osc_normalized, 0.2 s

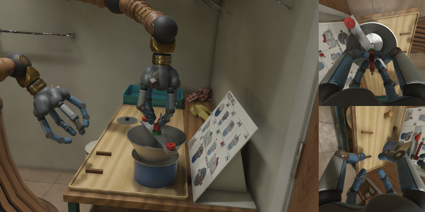R 511 -110 945, 59 18 -78, 72 -56 41, 60, tips 0 -39 179, 39 0 179, 0 40 179, -40 0 179. L 791 -85 1023, 0 0 -100, -69 -73 0, 29, tips 0 23 177, 22 -1 177, 1 -25 178, -25 1 178. Base. Camera 958 -901 1337, -19 93 -31, 97 22 6

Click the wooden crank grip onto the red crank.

[0.001, -0.003, -0.001, 0.000, 0.000, 0.000, 0.39, 0.000, 0.000, 0.000, 0.000, 0.000, 0.000, 0.000, 0.000, 0.000, 0.000, 0.000, 0.000, -0.096, 0.147, 0.113, 0.002, -0.001, -0.079, 0.41, 0.000, 0.059, 0.003, 0.062, 0.004, 0.003, -0.001, -0.055, -0.003, -0.057, -0.006, -0.003, 0.000, 0.000, 0.000]
